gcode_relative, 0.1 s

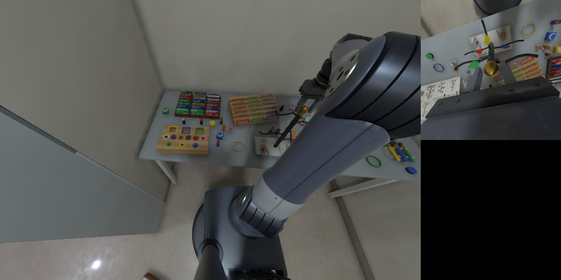R 422 -238 326, 0 0 -100, 8 100 0, 43. Base. Camera 10 152 742, 54 -1 -84, -1 -100 0

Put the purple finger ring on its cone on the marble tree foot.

G91 G1 X0.0 Y0.1 Z10.0
